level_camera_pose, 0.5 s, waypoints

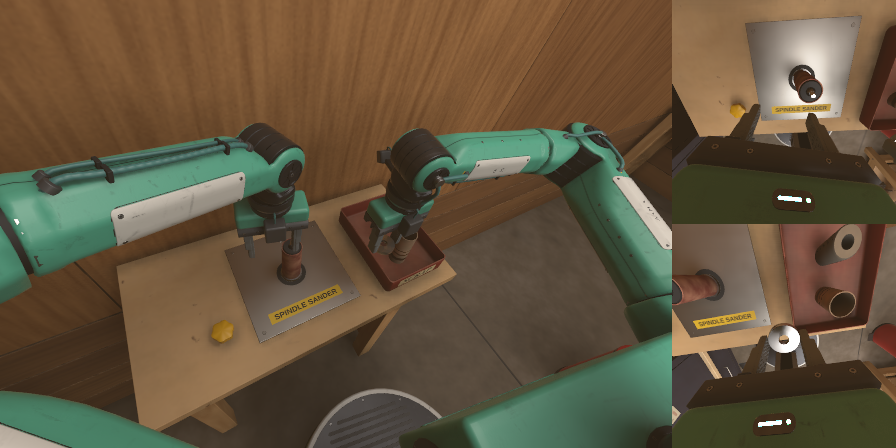R 162 480 354, 0 100 1, 87 0 49, 45. L -53 474 317, 0 100 1, 96 0 27, 68. Base. Camera 638, 10 77 63, 99 -13 0
R540620338500600501587500549045 L487618329500600501596500527068 B500500500

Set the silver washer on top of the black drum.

R513618338500600501587500549035 L468635305499600500600500505068
